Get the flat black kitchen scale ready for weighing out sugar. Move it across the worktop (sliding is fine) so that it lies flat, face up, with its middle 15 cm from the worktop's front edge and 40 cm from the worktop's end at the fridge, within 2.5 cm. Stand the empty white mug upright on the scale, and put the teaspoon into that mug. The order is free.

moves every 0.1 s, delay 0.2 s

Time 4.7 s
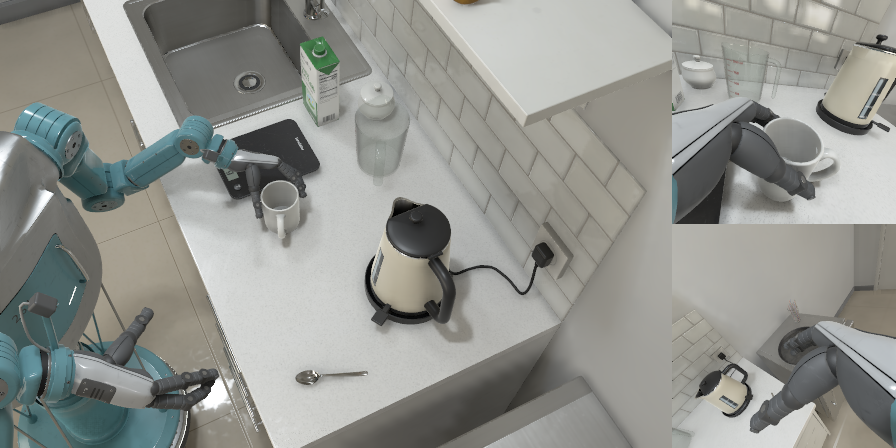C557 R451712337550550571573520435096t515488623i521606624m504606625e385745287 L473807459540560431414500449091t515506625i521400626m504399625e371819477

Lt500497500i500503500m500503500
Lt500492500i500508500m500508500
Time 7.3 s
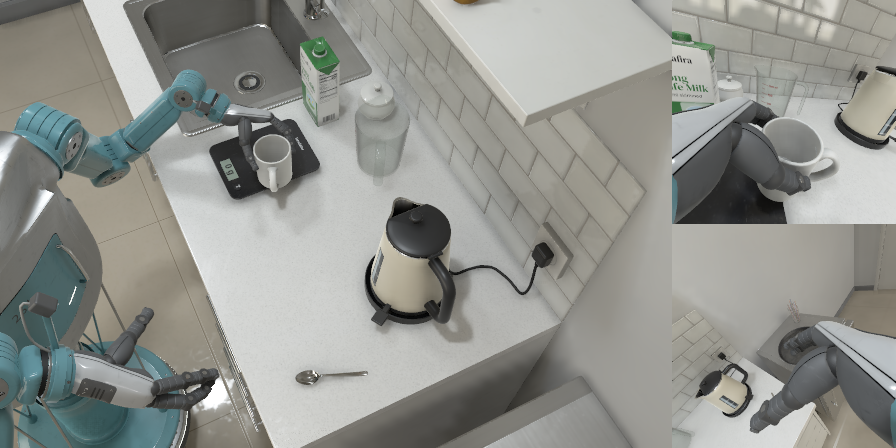C557 R451712337550550571573521435096t515488623i521606624m504606625e385745287 L467796487540560431414500449071t515496625i521410626m504410625e370812494

L496506519
L498506509
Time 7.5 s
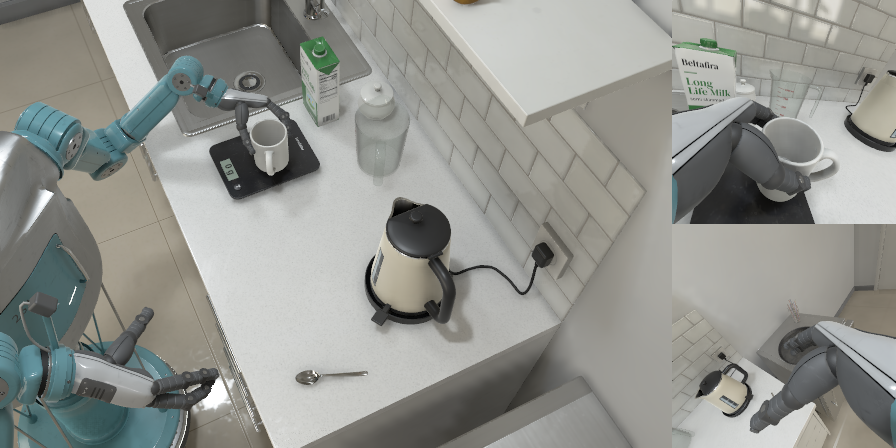C557 R451712337550550571573520435096t515488623i521606624m504606625e385745287 L465796496541560431414500449071t514496625i521410626m504410625e369811496

hold
hold
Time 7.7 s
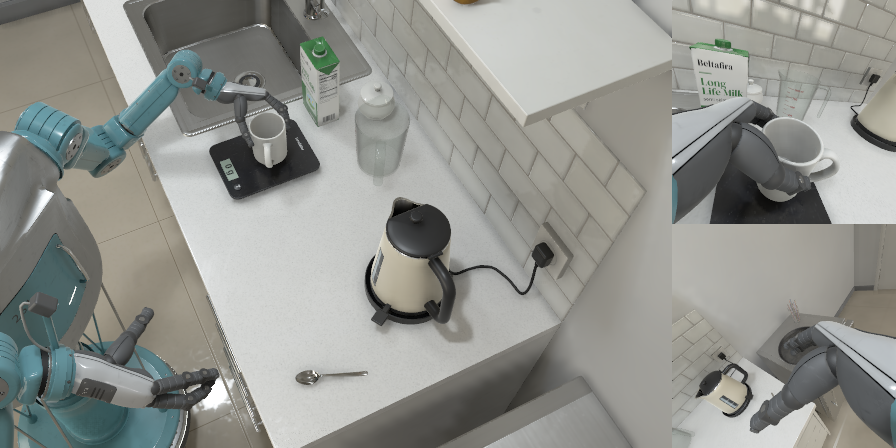C557 R451712337550550571573521435096t515488623i521606624m504606625e385745287 L464798499541560431414500449071t514496625i521410626m504410625e368810496

hold
hold
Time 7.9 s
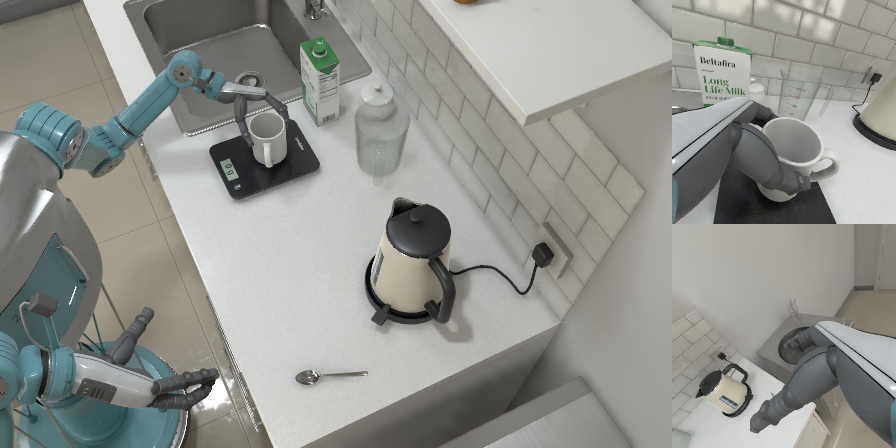C557 R451712337550550571573521435096t515488623i521606624m504606625e385745287 L464799500541560431414500449071t514496625i521410626m504410625e368811496

L500501500
L500503500t504470497i499520499
L500506500
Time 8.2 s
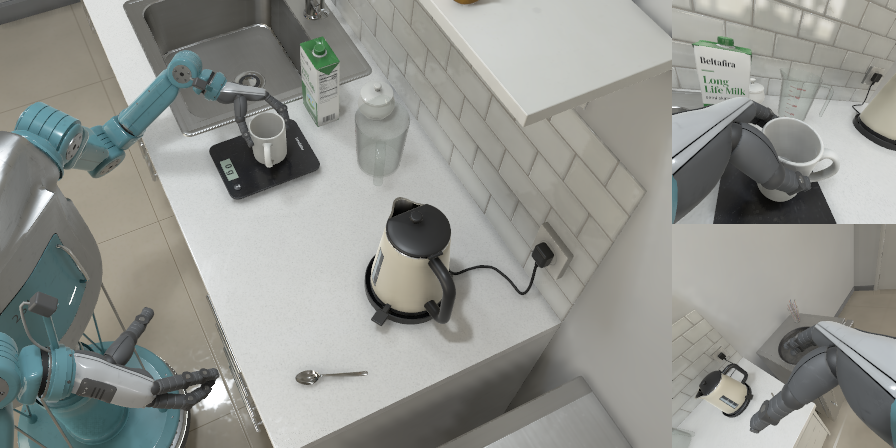C557 R451712337550550571573520435096t515488623i521606624m504606625e385745287 L464799500541560431414500449071t514496625i521410626m504410625e368811496

L500508500
L500507500
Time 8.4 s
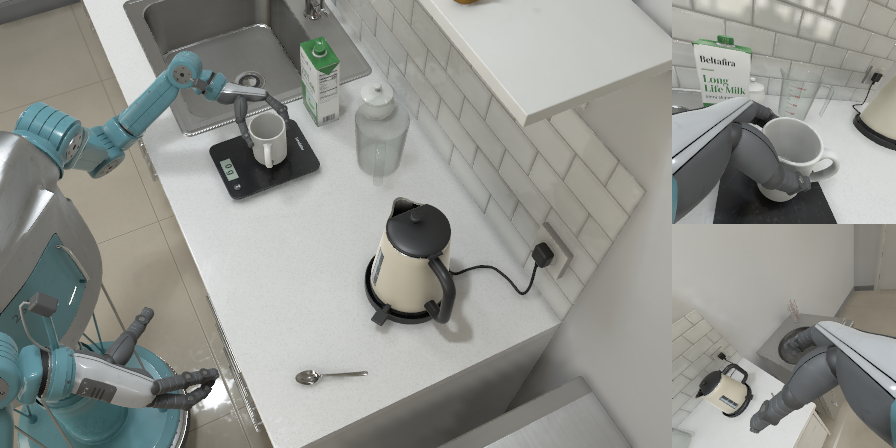C557 R451712337550550571573520435096t515488623i521606624m504606625e385745287 L464799500541560431414500449071t515496625i521410626m504410625e368811495

L500505500t502477499i500515500m501508500
Lt501492500i500505500m500503500
